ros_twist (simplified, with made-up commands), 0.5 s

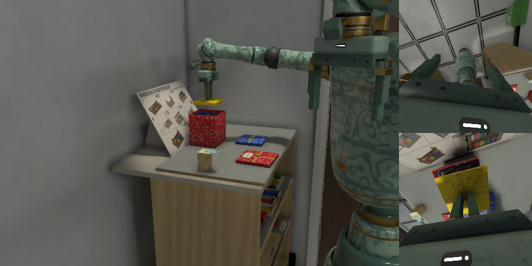R 483 -575 222, 0 0 -100, -54 -84 0, 12. L 379 379 367, 1 0 -100, 50 -86 0, 110. Base. Camera 700 948 502, -11 -95 -28, -99 12 -3

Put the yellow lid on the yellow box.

right_twist: {linear: {x: 0.029, y: 0.005, z: -0.039}, angular: {x: 0.00, y: 0.00, z: 0.01}}
right_gripper: {position: 0.000}
left_twist: {linear: {x: 0.000, y: 0.000, z: 0.000}, angular: {x: 0.00, y: 0.00, z: 0.00}}
left_gripper: {position: 0.110}
cmd_vel: {linear: {x: 0.000, y: 0.000}, angular: {z: 0.000}}
